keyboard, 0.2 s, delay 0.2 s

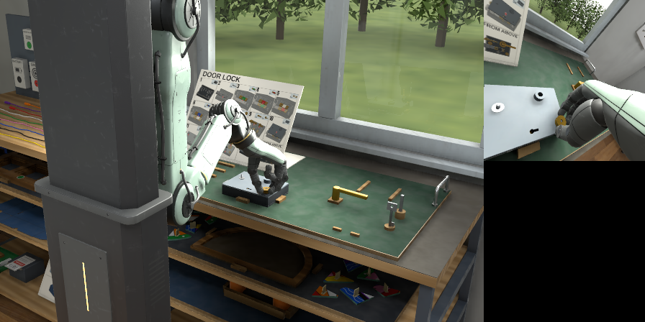R 79 670 1486, 0 100 0, 97 0 24, 14, tips 19 38 148, 30 75 150, 7 67 148, -14 52 67. Base. Camera 735, 0 37 93, 100 -1 0

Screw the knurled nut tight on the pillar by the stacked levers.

> a1 q6 z4 thumb 0 -3 0 index 0 3 0 middle 0 2 0
